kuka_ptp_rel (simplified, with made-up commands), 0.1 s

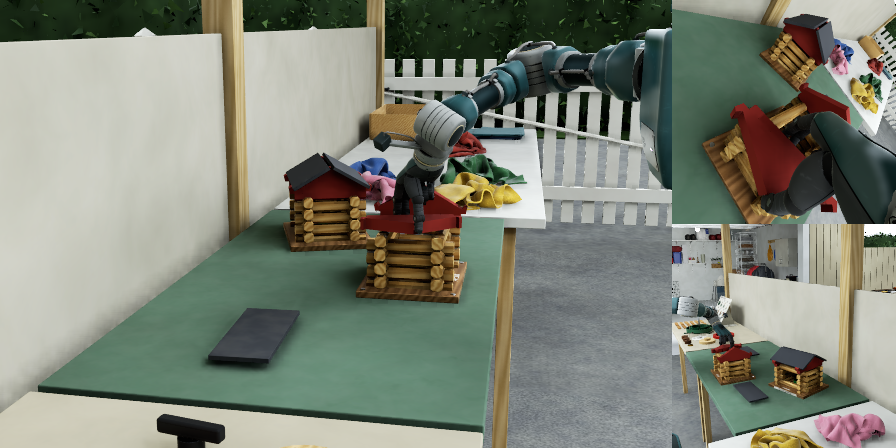R joints 89 56 -106 117 52 -97 127, 492 -263 150, 0 0 -100, 45 -89 -1, 72, tips 15 4 125, 24 93 126, 6 89 126, -10 42 56, -22 42 51. Torso joints 741. Base. Camera 299 1320 524, 20 -95 -23, -98 -21 -1

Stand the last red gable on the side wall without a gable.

PTP_REL {A1 -0.15, A2 -0.24, A3 0.05, A4 -0.26, A5 0.10, A6 -0.07, A7 0.28}
GRIP(57.6)
